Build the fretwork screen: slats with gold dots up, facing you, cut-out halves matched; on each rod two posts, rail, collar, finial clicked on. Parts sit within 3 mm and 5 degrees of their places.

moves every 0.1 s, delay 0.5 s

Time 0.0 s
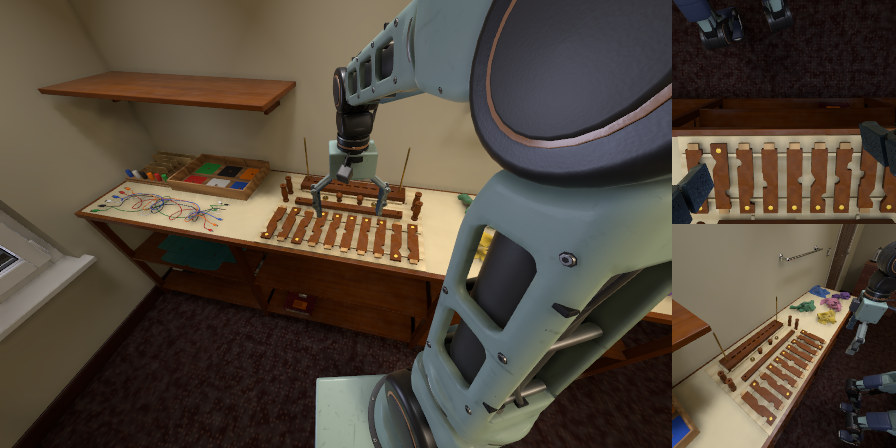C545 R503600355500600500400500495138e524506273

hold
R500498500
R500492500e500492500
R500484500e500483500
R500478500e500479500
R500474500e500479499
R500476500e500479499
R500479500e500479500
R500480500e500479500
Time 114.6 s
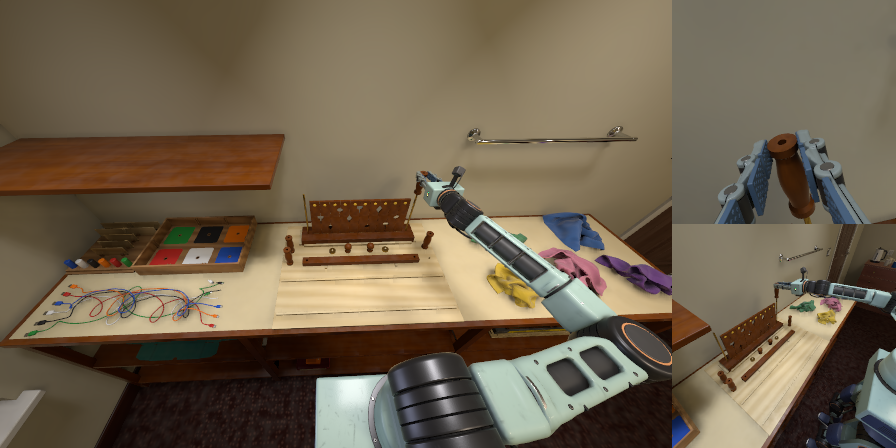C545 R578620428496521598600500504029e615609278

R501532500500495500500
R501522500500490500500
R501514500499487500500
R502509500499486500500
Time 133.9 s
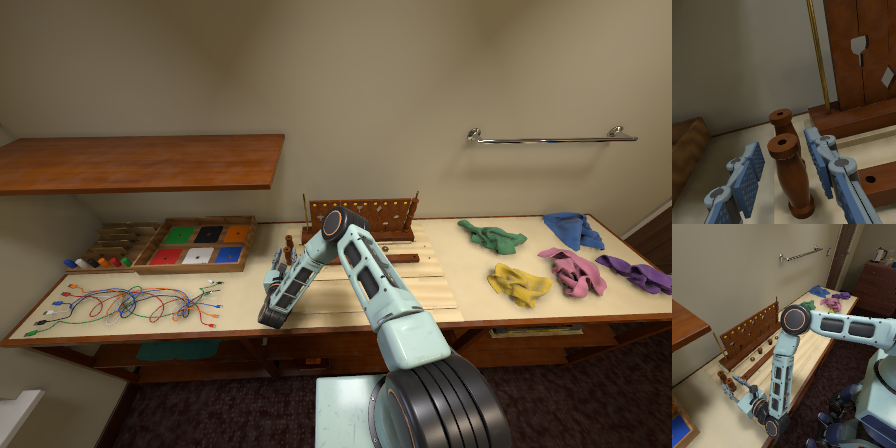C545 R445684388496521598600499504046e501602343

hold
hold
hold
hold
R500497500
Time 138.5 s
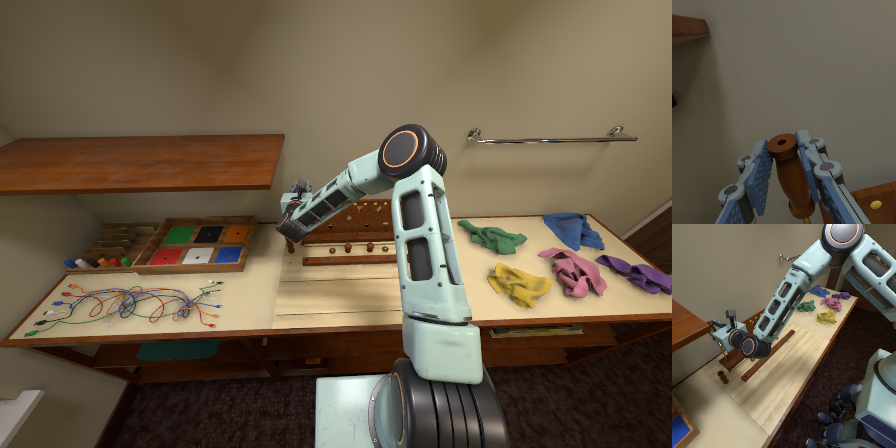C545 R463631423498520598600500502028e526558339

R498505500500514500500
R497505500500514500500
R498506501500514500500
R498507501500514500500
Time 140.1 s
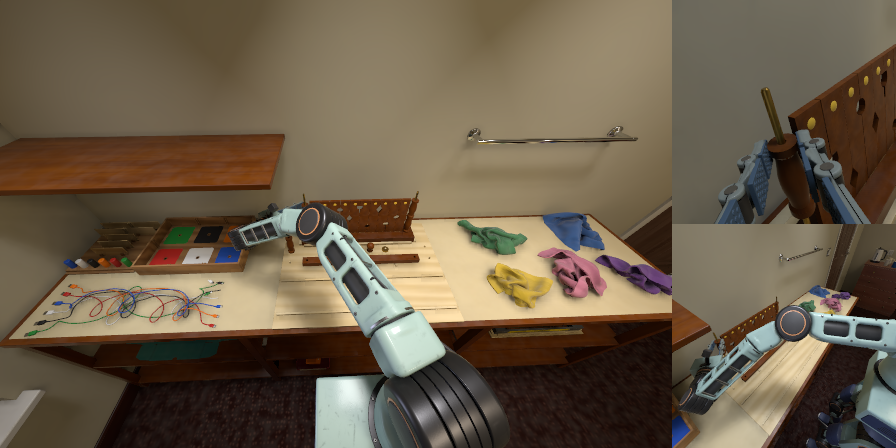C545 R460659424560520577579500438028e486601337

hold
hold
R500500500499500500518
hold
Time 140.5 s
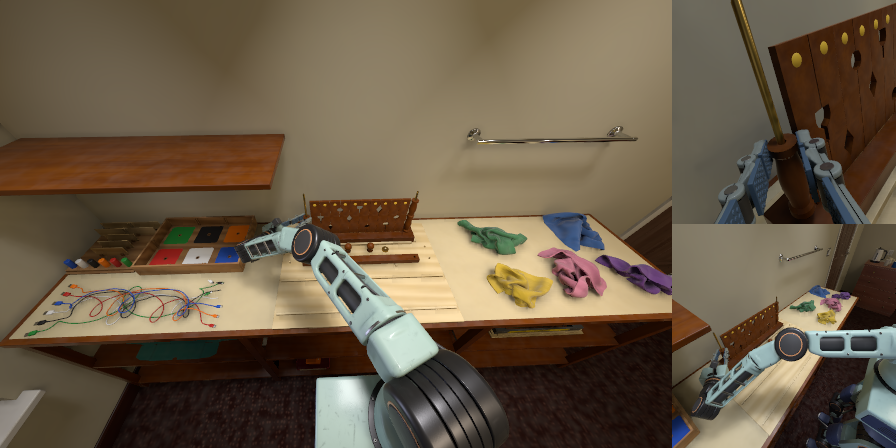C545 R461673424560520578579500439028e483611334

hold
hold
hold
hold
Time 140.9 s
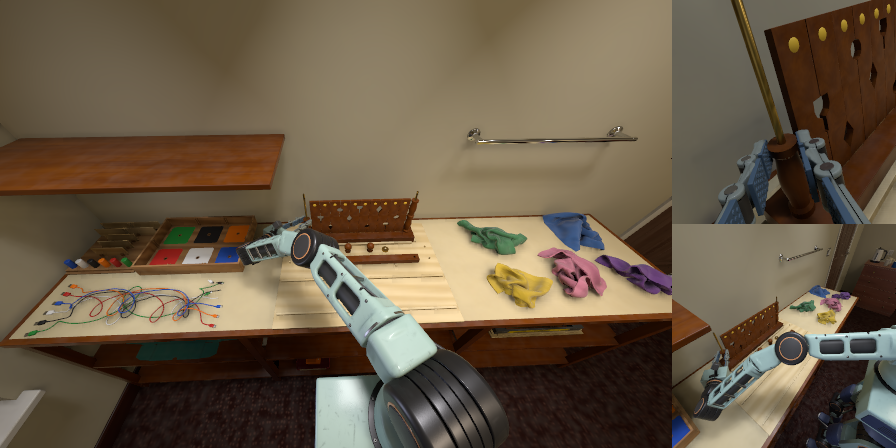C545 R461674424560520578579500439028e483611334

R498500498
R491499489
R483497478
R479495472500496500500
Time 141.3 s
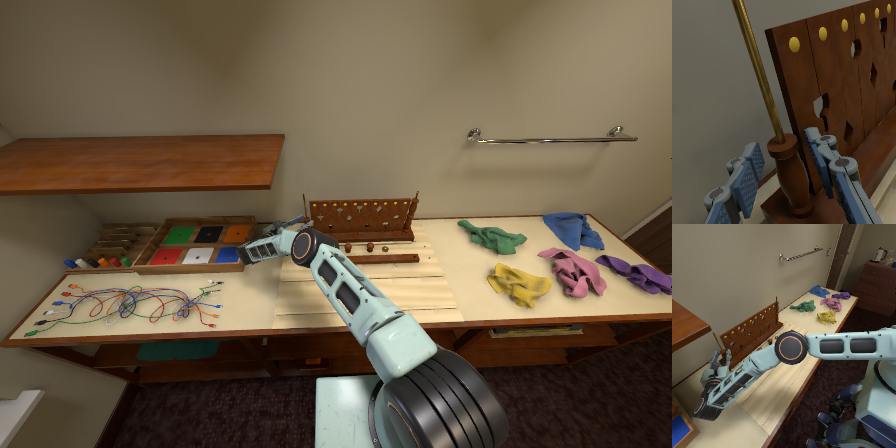C545 R461674424560521578579500439047e483611334

R480495471499491501500
R484498474499486501500
R486502476499481500500
R487506476500477500500
R488509473501474500500
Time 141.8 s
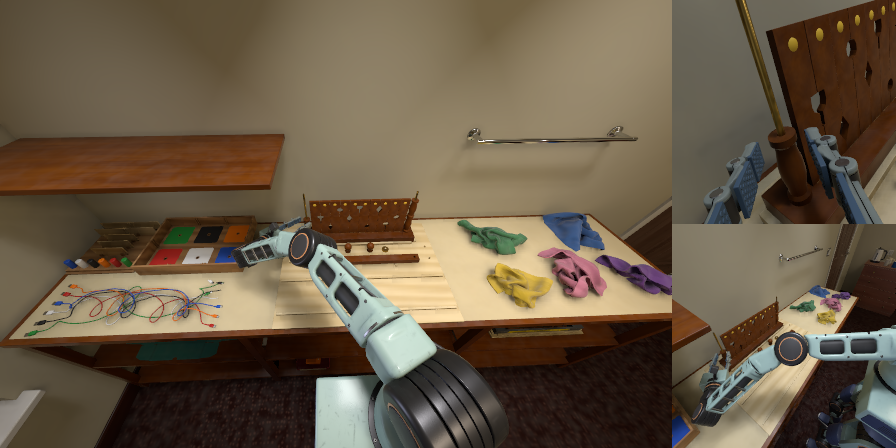C545 R455674417559521578580500440047e481608333

R492510467501474500500
R496510467500476500500
R499512485500483500500
R500513504500490500500
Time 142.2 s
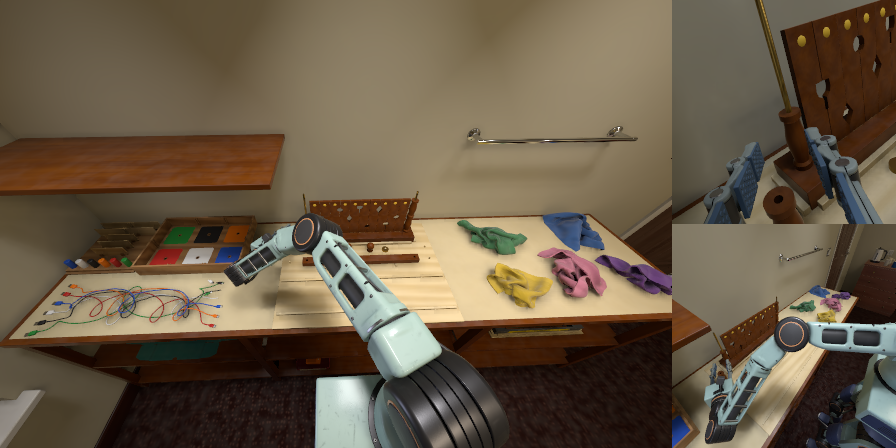C545 R448674406538522590592500461047e488598338

R500509509500496500500
hold
R500500500
hold
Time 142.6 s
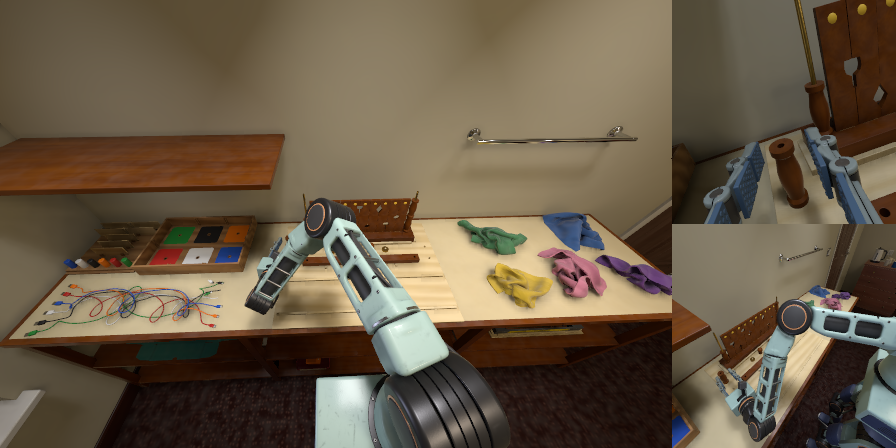C545 R445678393502521598600500498047e494592341

R500501502
R500503510
R500505519
R500506520
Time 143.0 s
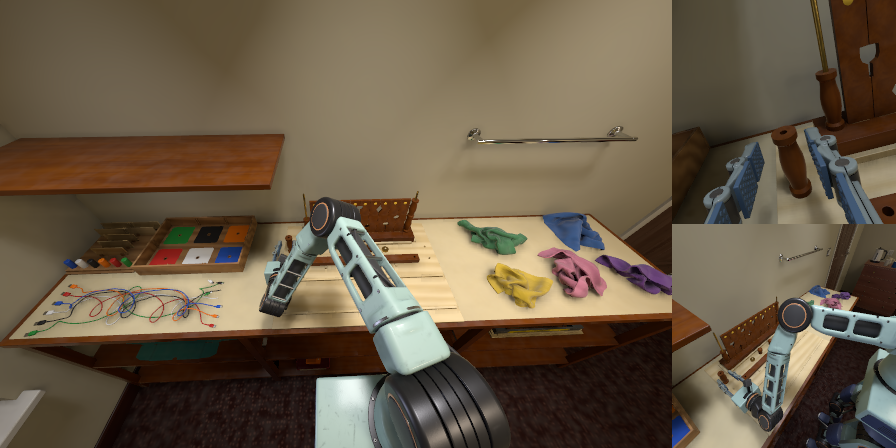C545 R445681395496521598600500504047e495593341

R499504516
R499502508
hold
hold
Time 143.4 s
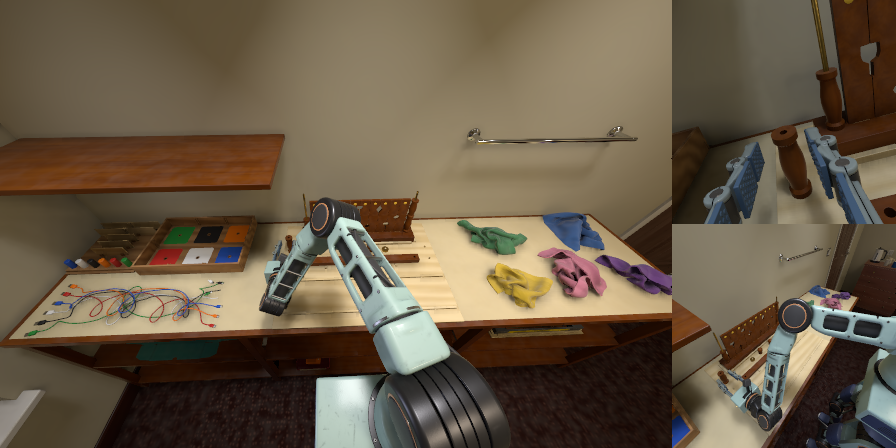C545 R445682398496521598600500504047e495594341

R500500500
R500500500500500500474
hold
hold
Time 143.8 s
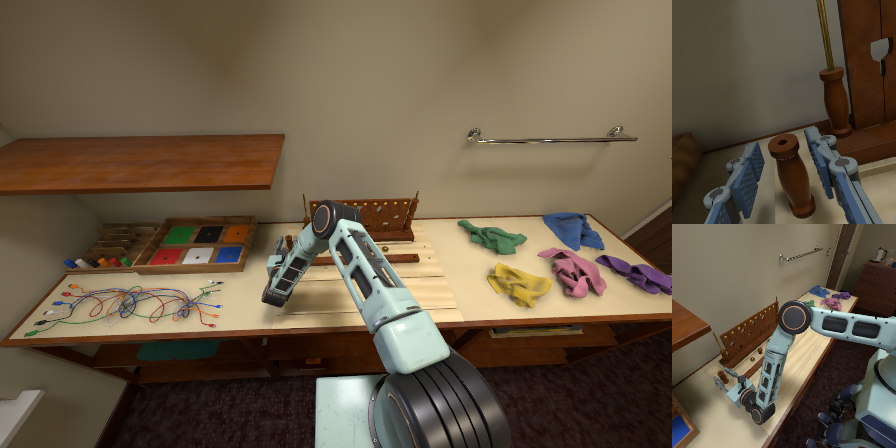C545 R445683404496521598600500504047e496595341

hold
hold
hold
hold
hold
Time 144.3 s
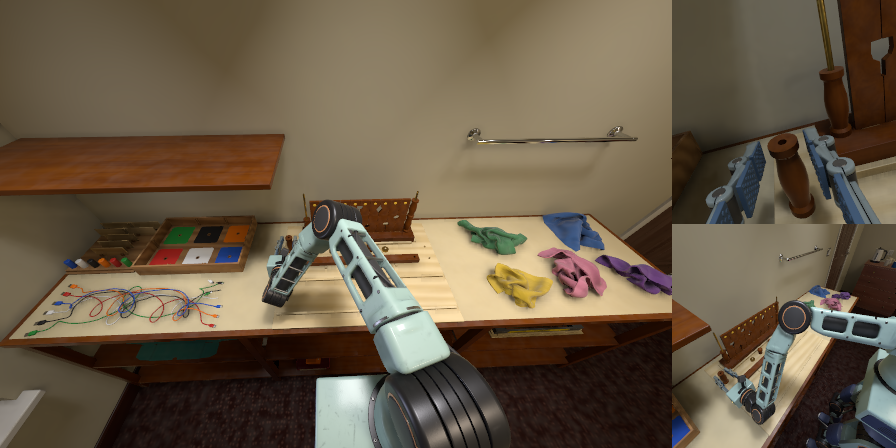C545 R445683404496521598600500504033e496595342

R500498500
R500486500
R501472501
R504460503
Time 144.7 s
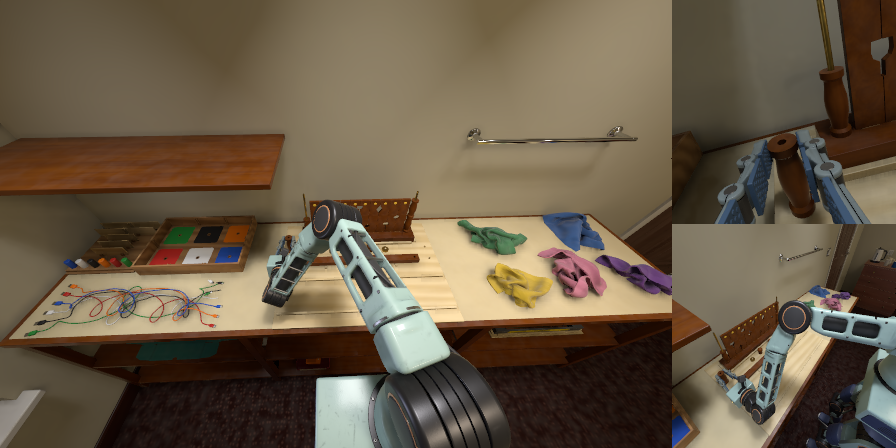C545 R445683404496521598600500504029e496595342

R509455505
R513453507500499500500
R516453508
R519455509501499500500e522457493
R520456511501498500500
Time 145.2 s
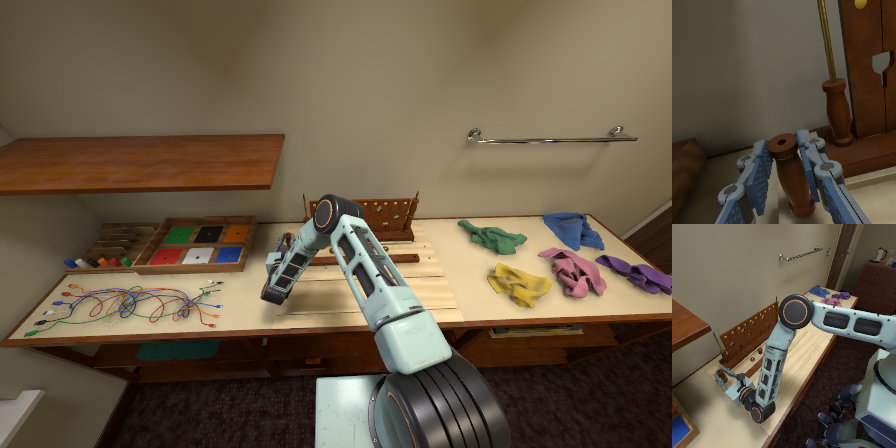C545 R445675404496521598600500504029e499586342

R521457511501497500500
R521456511
R518455510500499501500
R513454507
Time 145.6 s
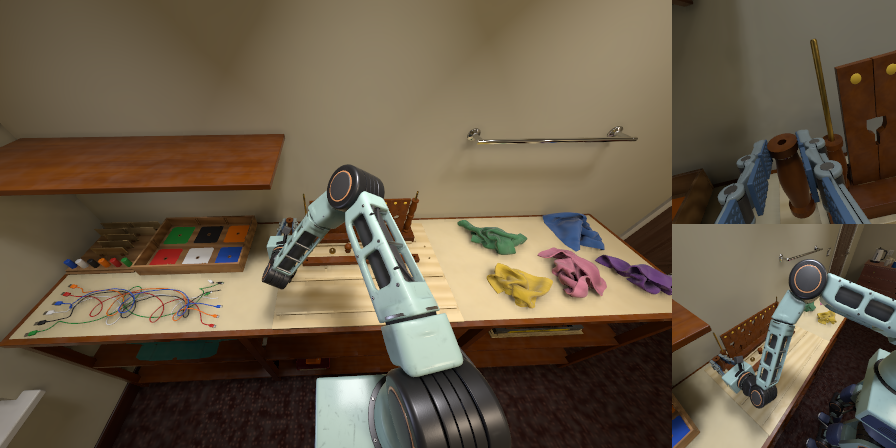C545 R451655407495522597600500505029e509567341

R508451505501501500500
R504453504501503499500
R500462512500504499500
R499472521500504500500
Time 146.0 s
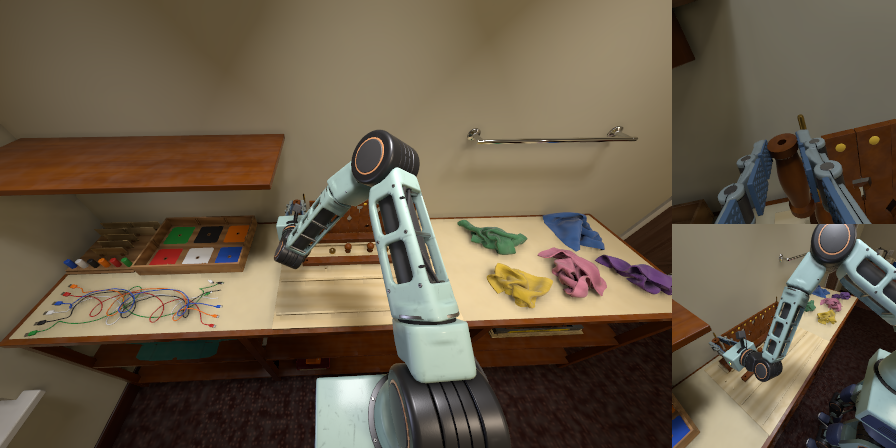C545 R460635412491521597600501509029e521549334

R500489523
R500502519
R500505511
hold
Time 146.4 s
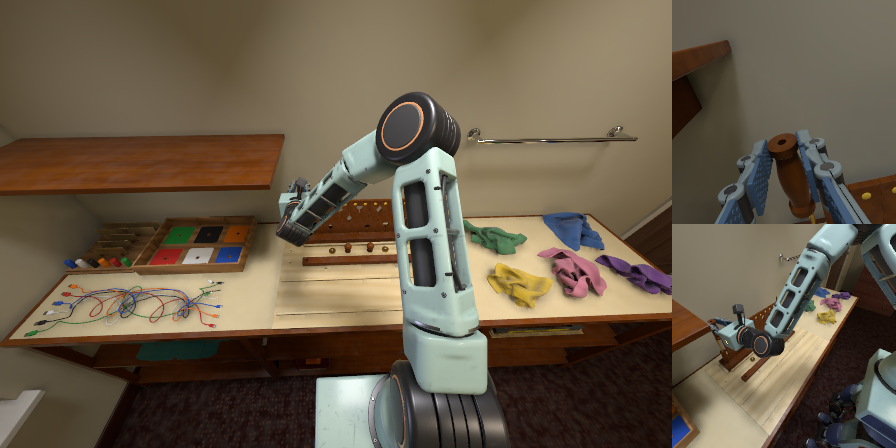C545 R463614414493520598600500507029e525535325

hold
hold
hold
R499507500
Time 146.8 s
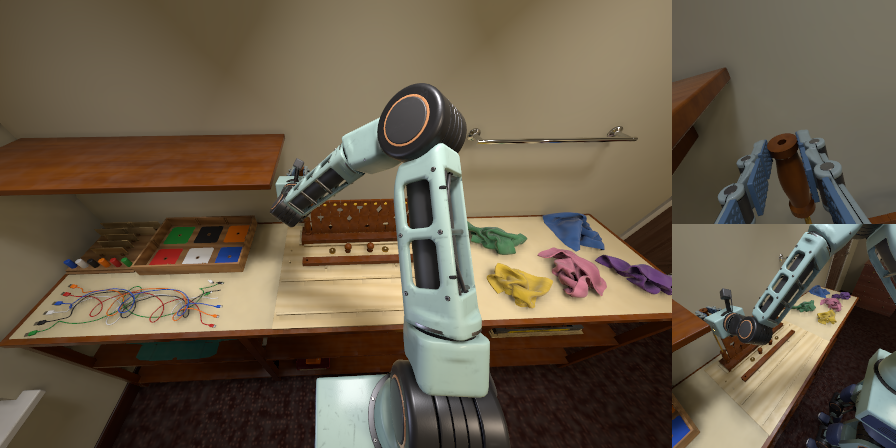C545 R463611423496521598600501504029e524537326

R499513500
R500514501
R500511500
R500509499
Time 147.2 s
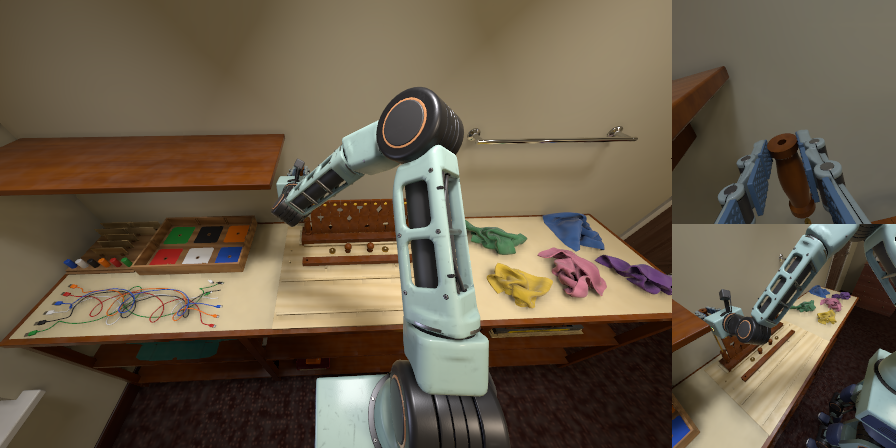C545 R463611423496521598600501504029e524537326

R500509499
R500506500
hold
hold
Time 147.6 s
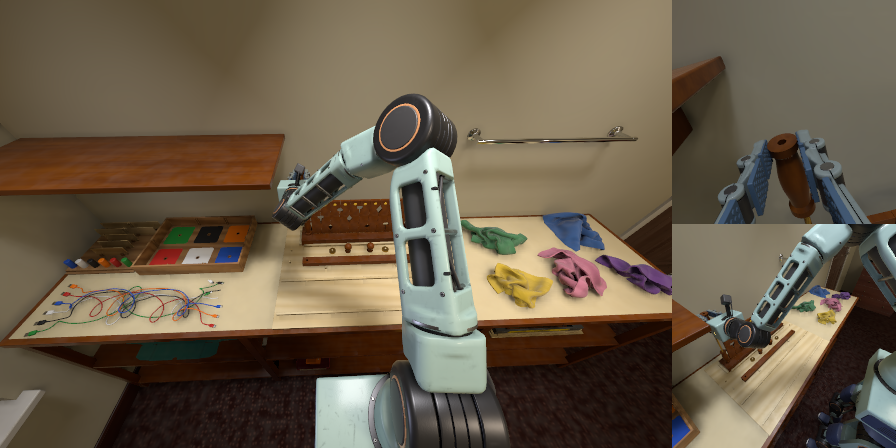C545 R463616423496521598600501504029e524541329

hold
R500515500
R500530500
R500536501500503500500
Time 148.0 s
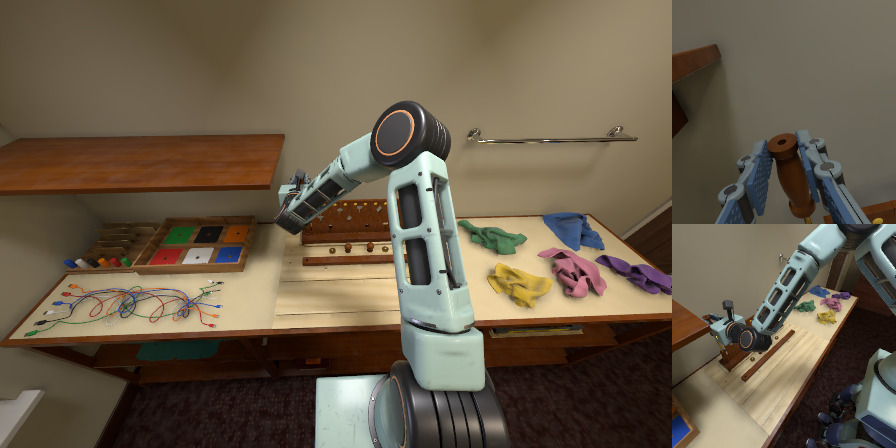C545 R463619423496521598600501504029e523542330

R499531500500506500500
R498522500500511500500
R498513500500514500500
R498508500499515500500
R498506500500515500500
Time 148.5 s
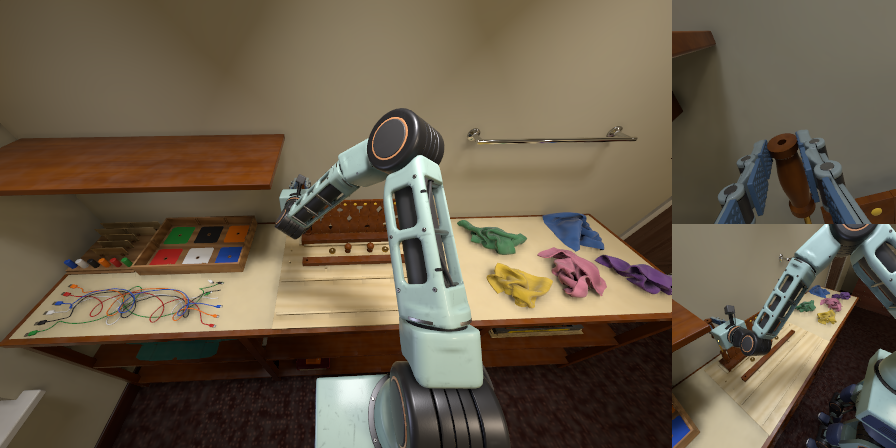C545 R463627423497521598600500503029e521550335

R497506500500515500500
R497506500500515500500
R498506501500515500500
R498506501500515500500
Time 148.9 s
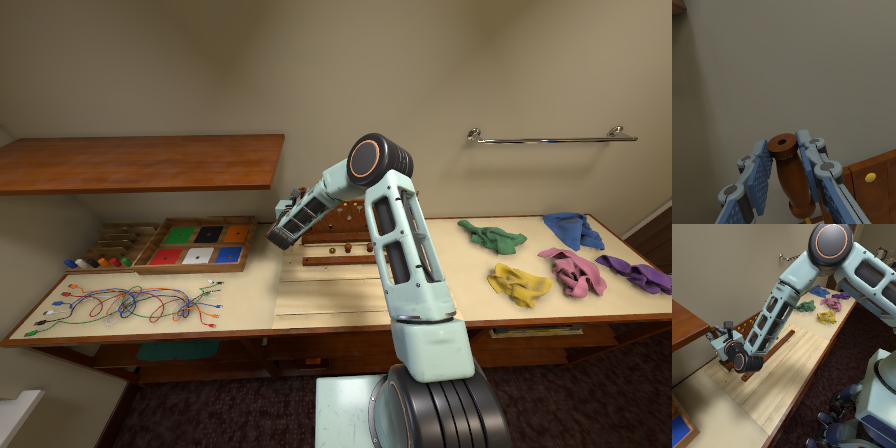C545 R462635423511520597599501489029e514558338

R498507501500515500500
R498509500501514500500
R498516500501511500500
R499522500500508500500
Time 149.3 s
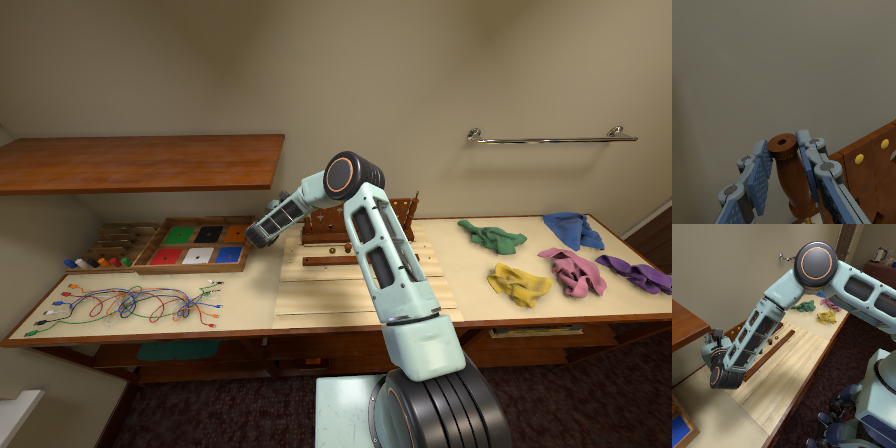C545 R461638423536521591593501463029e500569339

R499522501500504500500
R500518500
R500510500
R500503500
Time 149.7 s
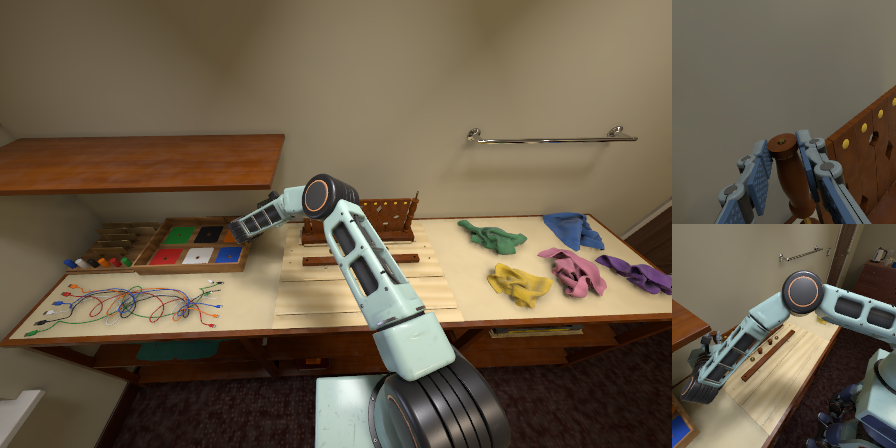C545 R460642424555521581582501443029e489582337

hold
hold
R500500500500500500517
hold
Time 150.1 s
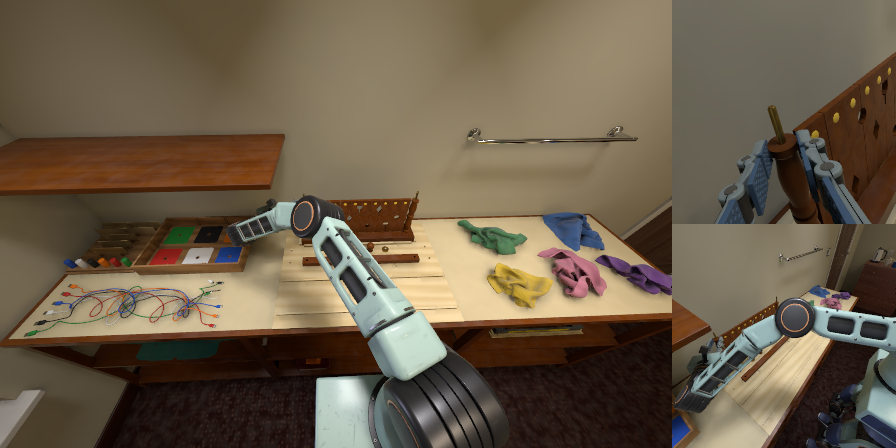C545 R460651424560521577579501439029e486590337

hold
hold
hold
hold
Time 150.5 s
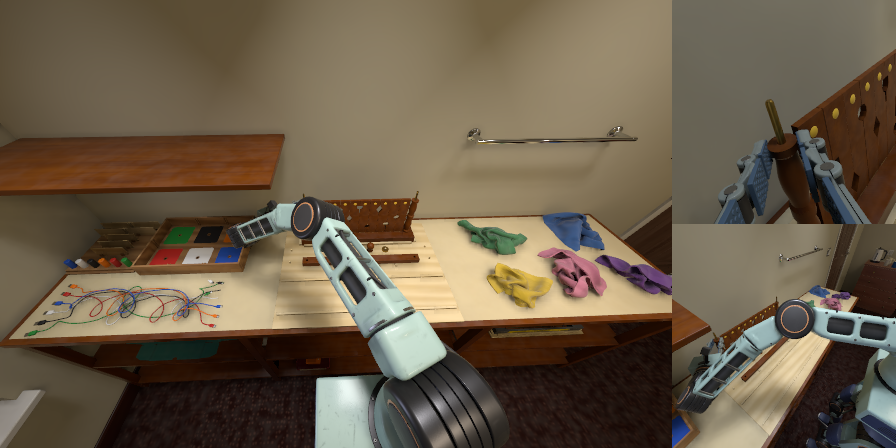C545 R460651424560521578579501439030e486590337

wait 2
R495499493
R485497481
R488500474499500505500
R505508475496500514500
R526516481493501523500
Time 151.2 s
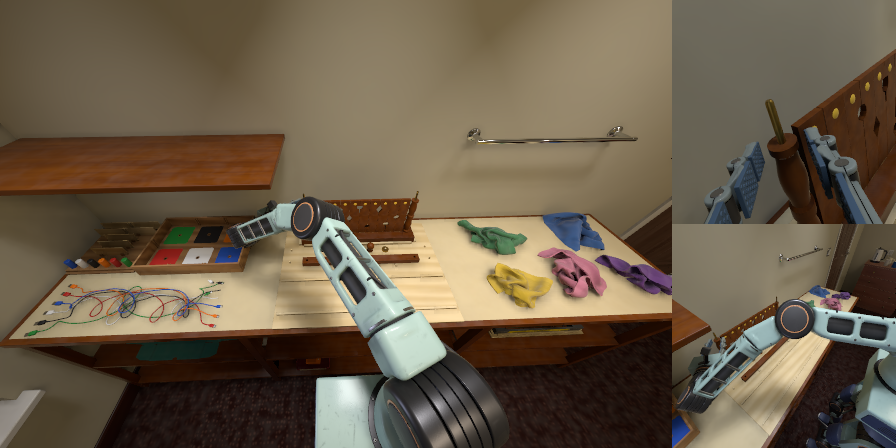C545 R460651424560521578579501439046e486590337

R540523485491502528500
R545526487488503529500
R546526487485503528500
R548524486483505527500
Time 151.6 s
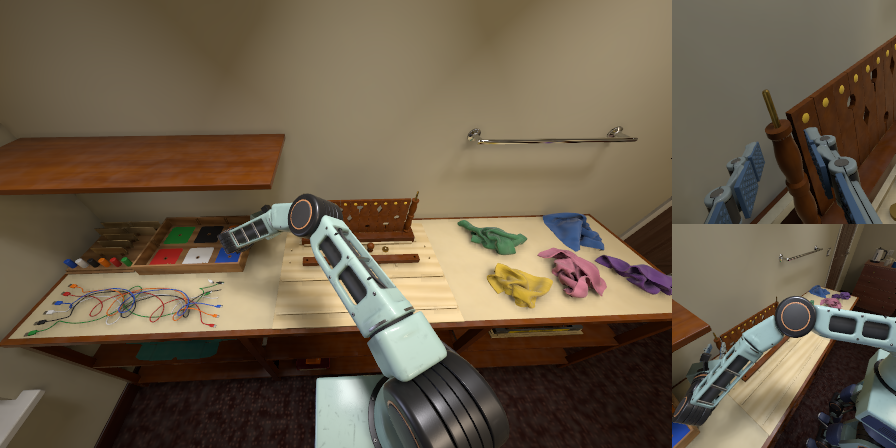C545 R458652414557528577579507439046e488584337

R548522485480506524500
R546521484479509522500e578499490
R544518484479513521500e569507487
R541516484479516519500e558512486
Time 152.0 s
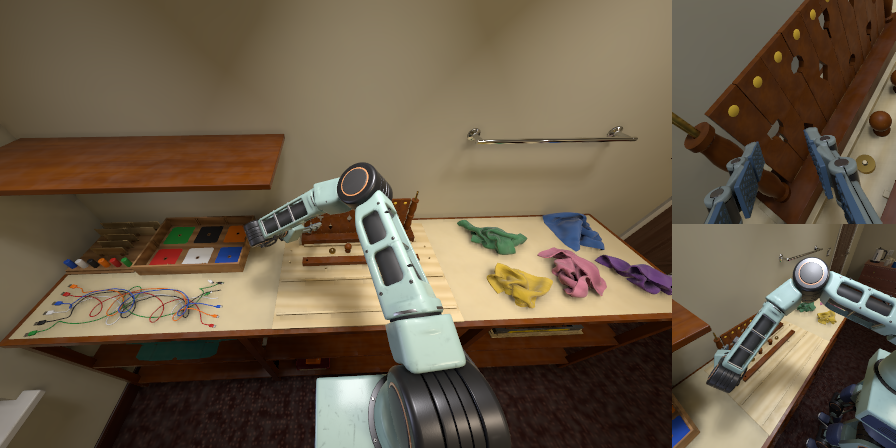C545 R473662409543557570571526435046e511574343

R537513484480519517500e547515486
R534514485482521515500e539519487
R532517485483522514500
R526521487486519511500
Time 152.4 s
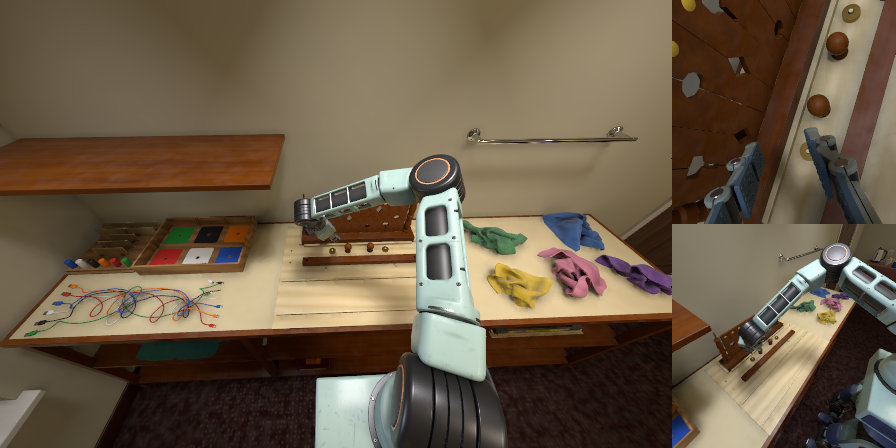C545 R496672401521589541549527417046e553571340

R517524492490513507500
R508520496495506503500
R503510499
hold
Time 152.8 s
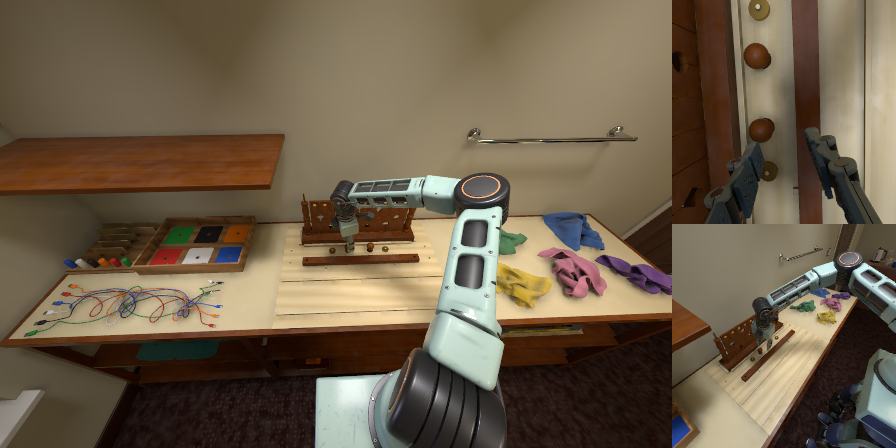C545 R510677395508599514521512403046e568576336

hold
hold
R510504500
R518509500
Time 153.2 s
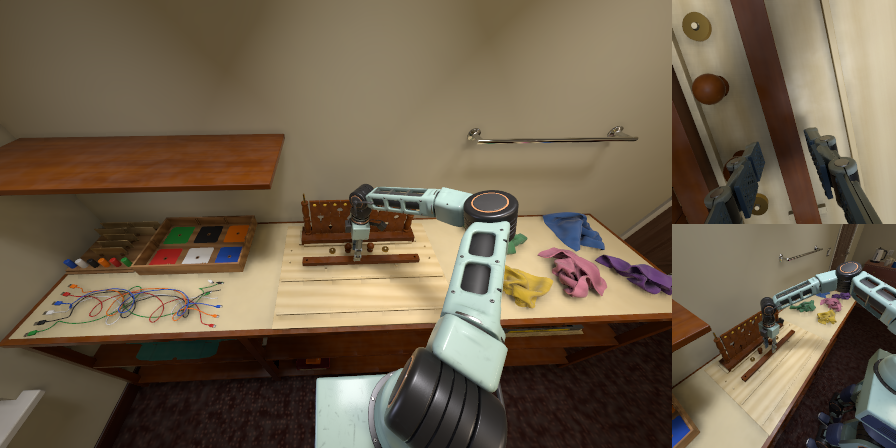C545 R516686392499600501504501400046e575585333

R514513500500501500500
R506515501
R501516501e500512501
R501516500
R500515499
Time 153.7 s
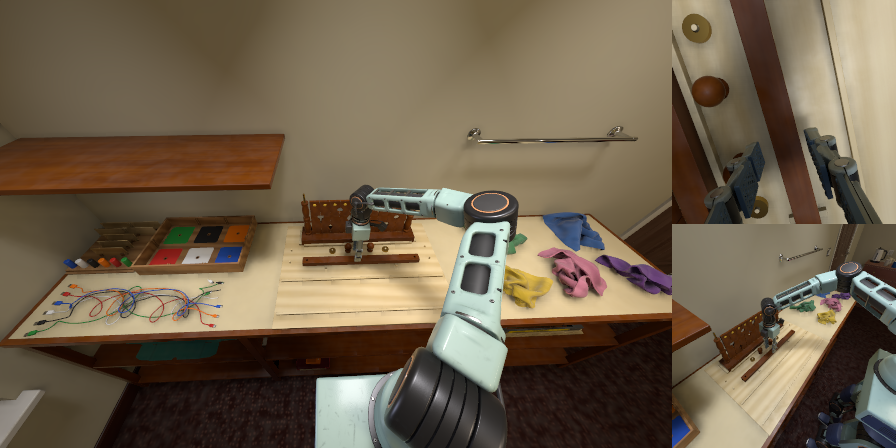C545 R519688392500600501504501400046e577585332

R500513500
R500508501
R500503500
hold
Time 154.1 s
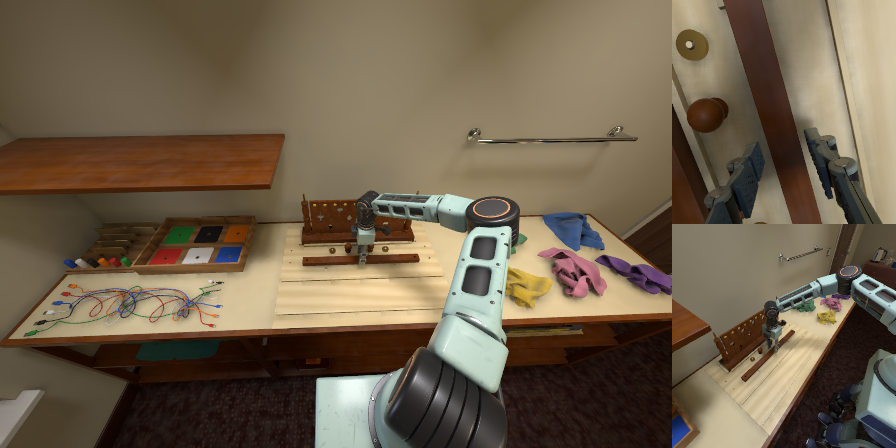C545 R522693392500600501503501400046e578588332

hold
R500500500500500500474
hold
hold
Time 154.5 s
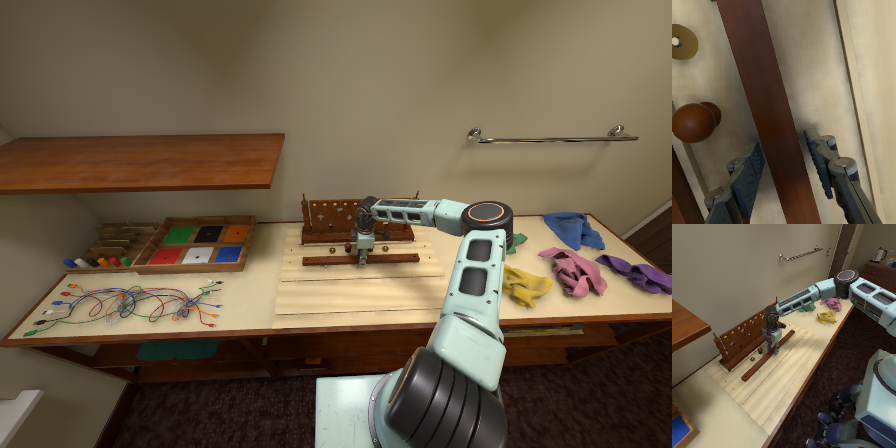C545 R522698392500600501503501400046e577591333

hold
hold
hold
hold
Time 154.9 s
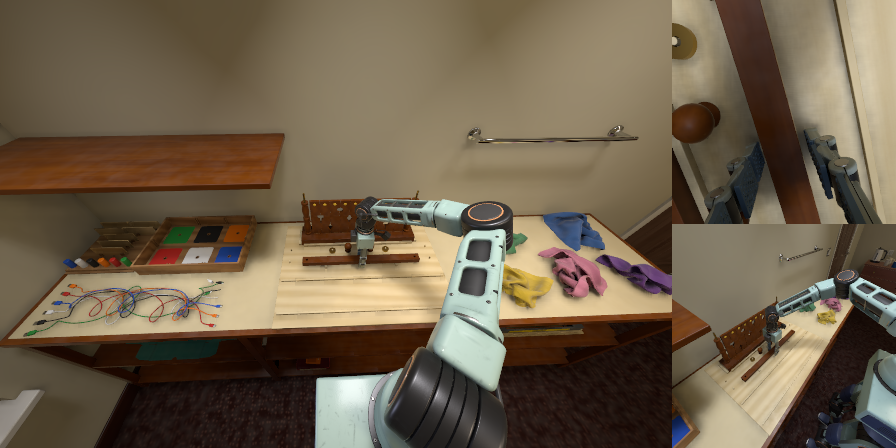C545 R522699392500600501503501400039e577591333

hold
R500497500
R500485500
R500470501
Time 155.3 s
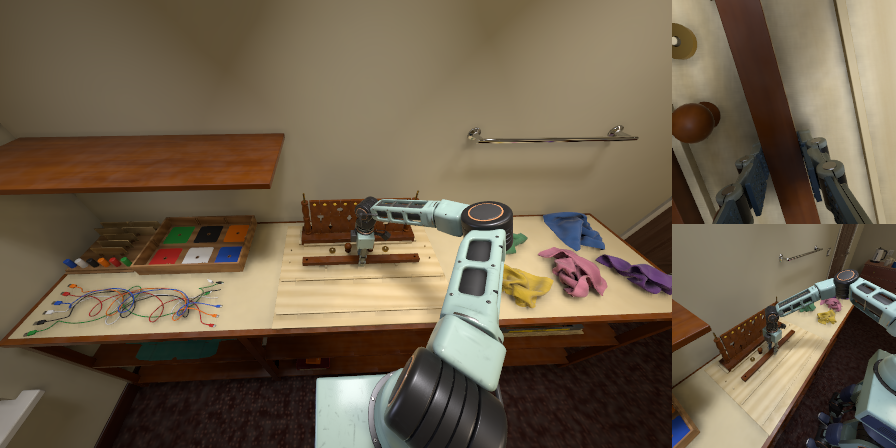C545 R522699392500600501503501400031e577591333

R500459503e503479496
R500453506e502478496
R500451511e498479498
R499451516
R498451520
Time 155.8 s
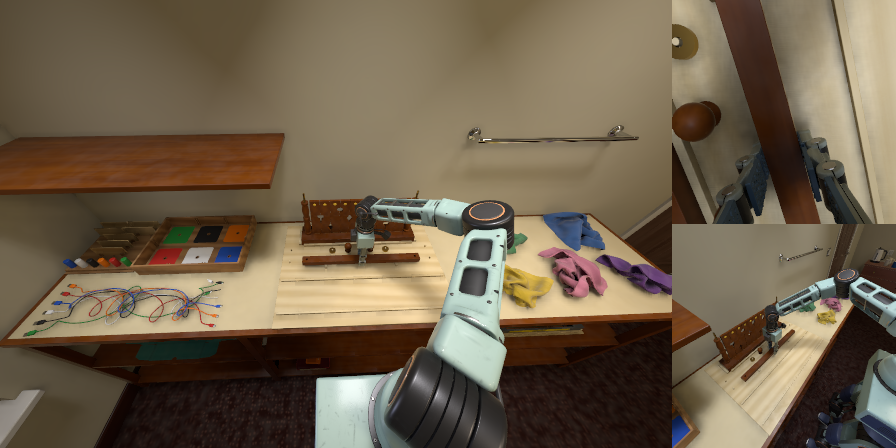C545 R522694392500600501503501400031e578587332

R498451522
R499450523
R499451522e484486505
R500452521
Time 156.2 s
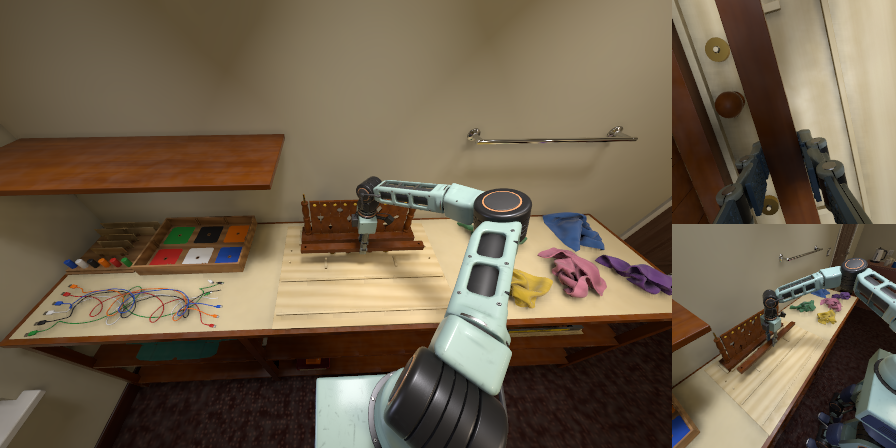C545 R522674396499600501503501400031e577578331

R499455520500500500500
R499464516
R499475511
R500488506
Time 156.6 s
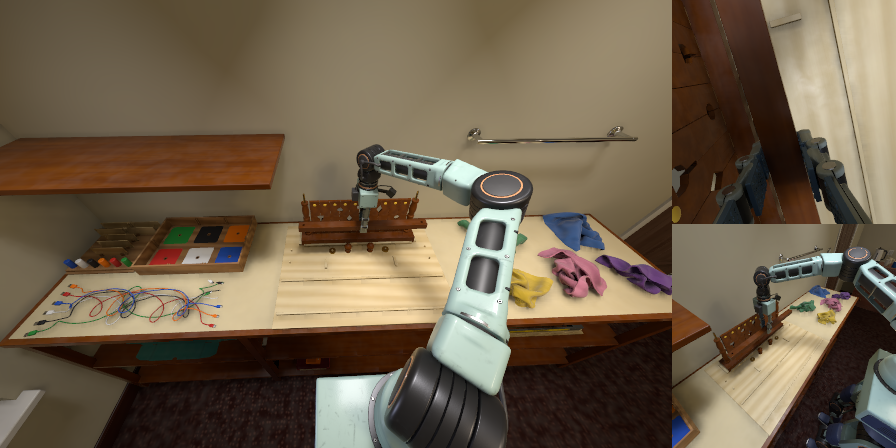C545 R521655404499600501503501400031e572571332

hold
hold
hold
hold
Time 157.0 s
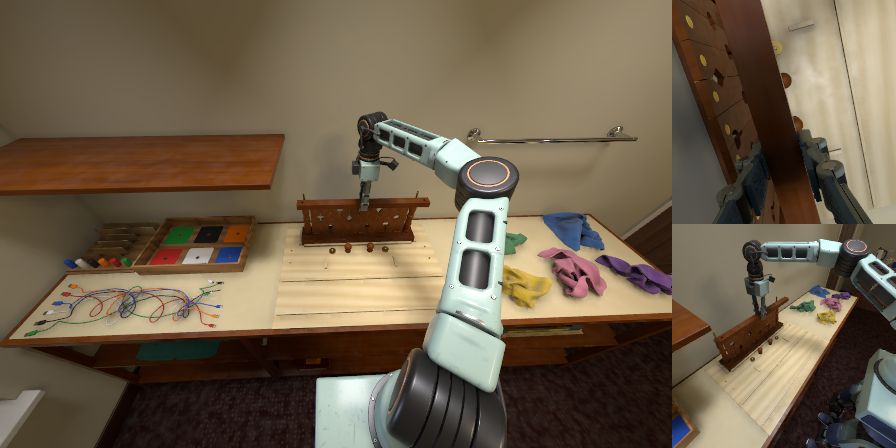C545 R521635413499600500503500400031e563566335

hold
R500499519
R499500537
R497502538
R498501528
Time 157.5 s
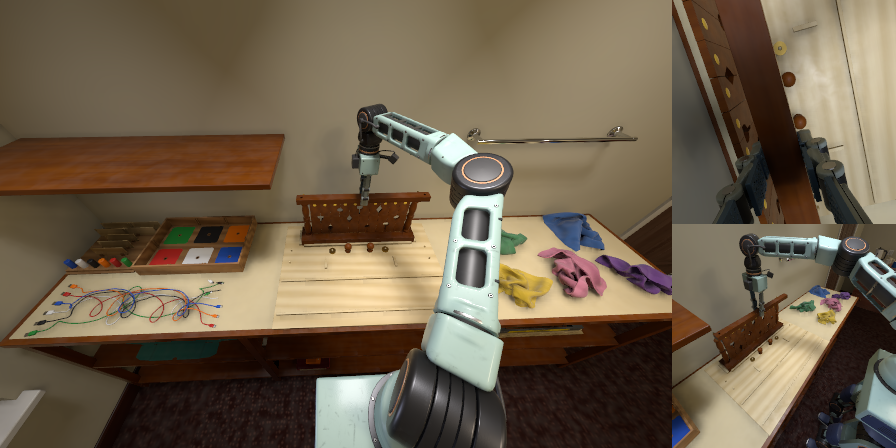C545 R521633414499600501503501400031e562565335

R500501514
R500503505
R501504501
R500504500
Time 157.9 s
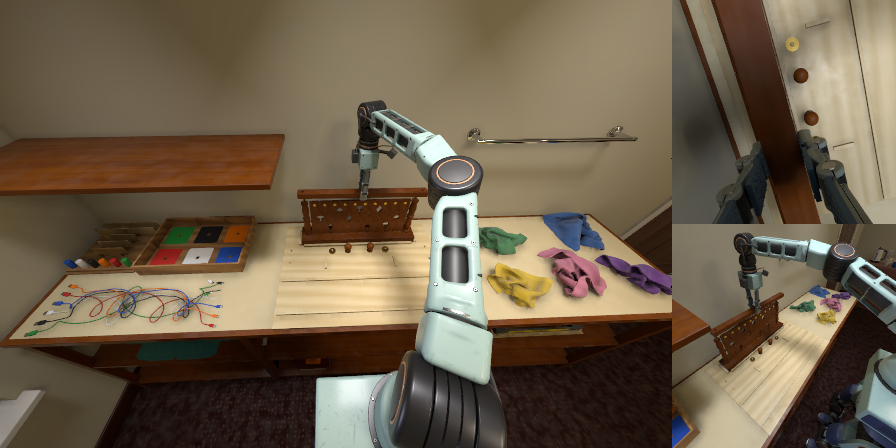C545 R521633425499600499503499400031e548571341

R499505500
R500505500
hold
hold
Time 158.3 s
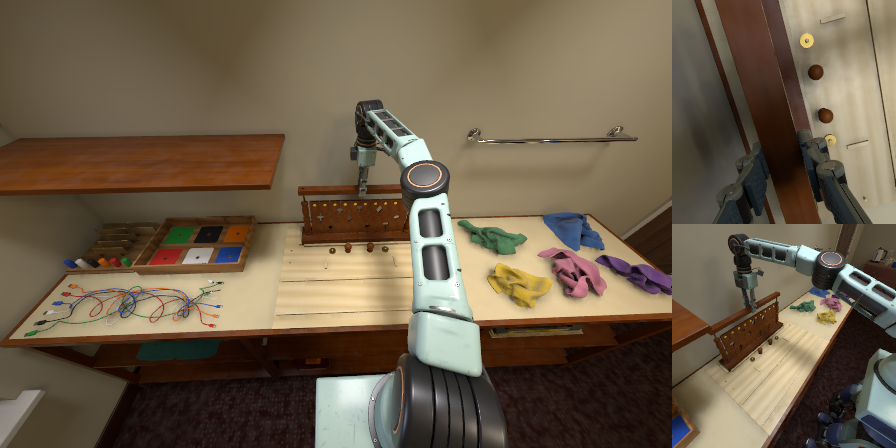C545 R521635429500600501503501400031e542574344

hold
R500504500
R500510500
R500514500
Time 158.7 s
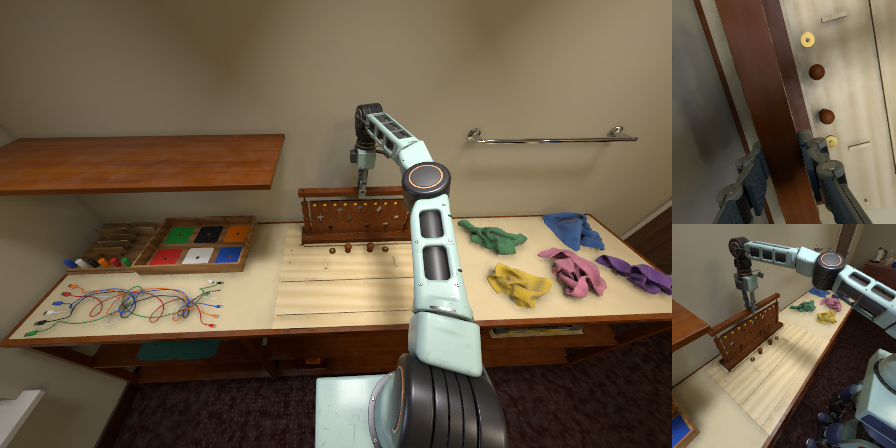C545 R520637429500600501503501400031e542575344

R500515500
R500512500
R500509499
R499506499
R500505500
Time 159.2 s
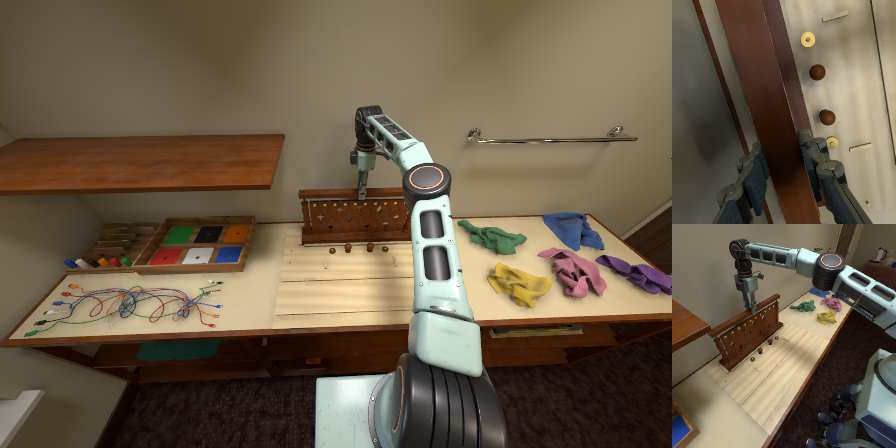C545 R521640429500600501503501400031e544576344

hold
R500500500
hold
hold
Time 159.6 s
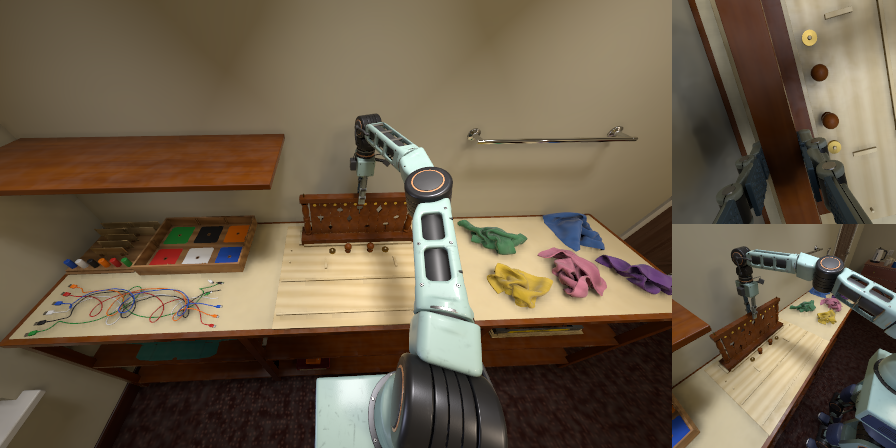C545 R521645429500600501503501400031e545578344

R500500500500500500515
hold
hold
hold
hold
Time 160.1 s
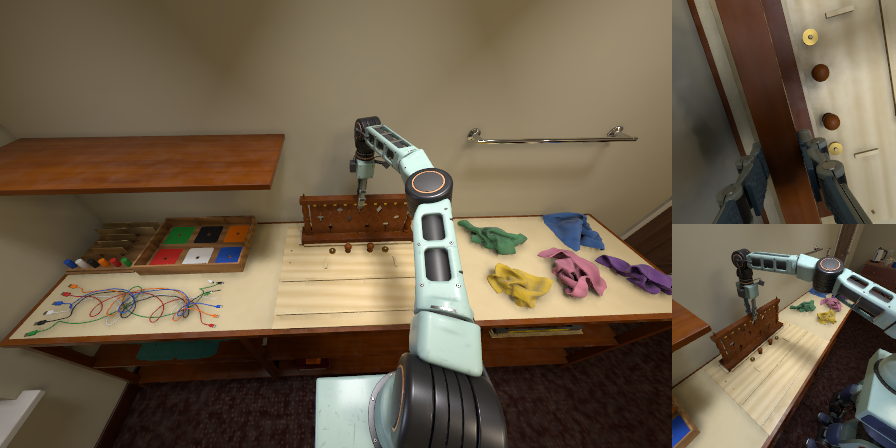C545 R521646430500600501503501400031e545578344

hold
R500491498
R500476496
R503470489500497500500
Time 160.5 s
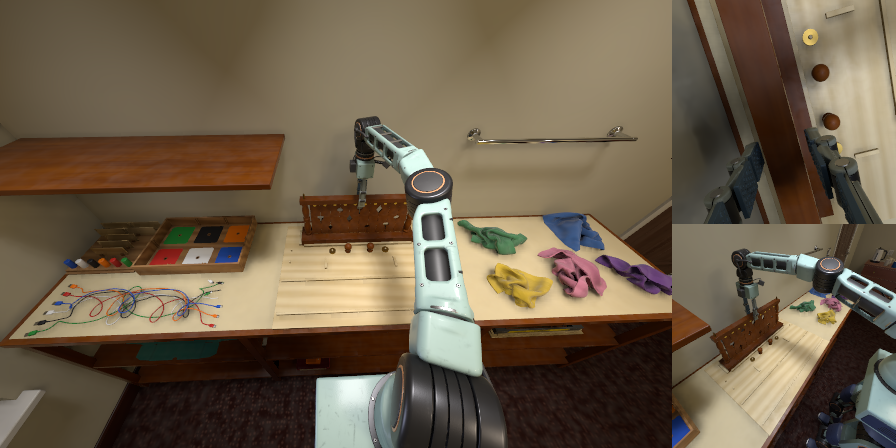C545 R521646430500600501503501400046e545578344

R508477478501491499500
R515489471502483497500e546481481
R520501469502475495500e546487479
R521514474503470494500e541492479
R521526480504469493500e537499480
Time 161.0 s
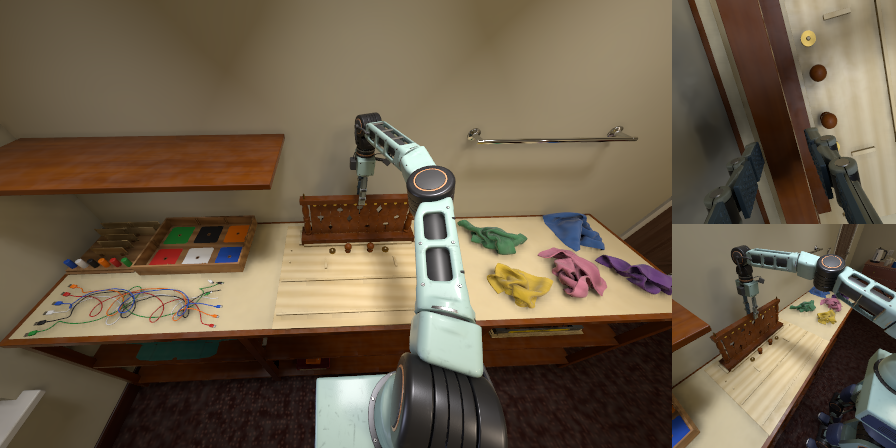C545 R521641429500600501503501400046e545576343

R520536488506470492500e531506484
R517546495508471491500e526511488
R516550498508471492500e523515490
R516550499506471493500e522518490
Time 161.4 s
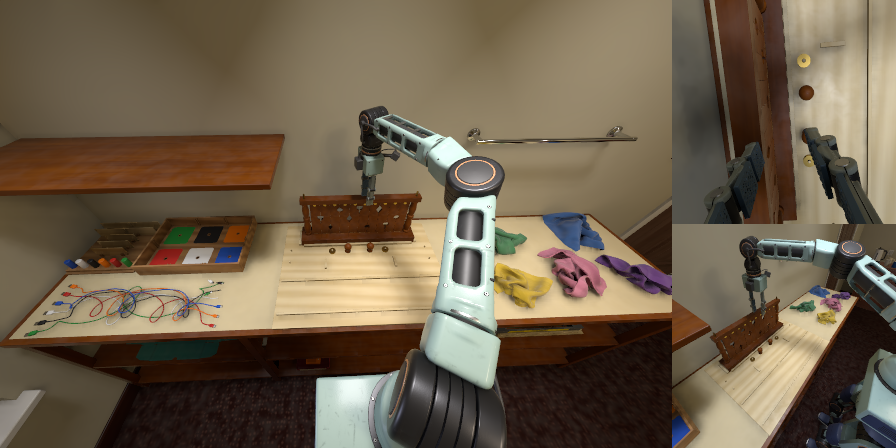C545 R527637416505600506534504406046e567567333

R519546499505470494500e523520488
R521540498504469496500e525521485
R523539495502468498500
R523539495501469499500
